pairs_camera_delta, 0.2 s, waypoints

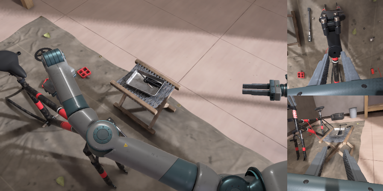R 525 -34 1458, -94 -4 34, 31 -53 79, 45. L -333 19 1209, -6 56 83, -56 67 -49, 33. Camera 1596, 1 -58 -81

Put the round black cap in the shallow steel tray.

R: position x=+0 y=+0 z=+0 | L: position x=+0 y=+1 z=-1 rotation rx=-0.3 ry=+0.3 rz=-0.2 grip=-2
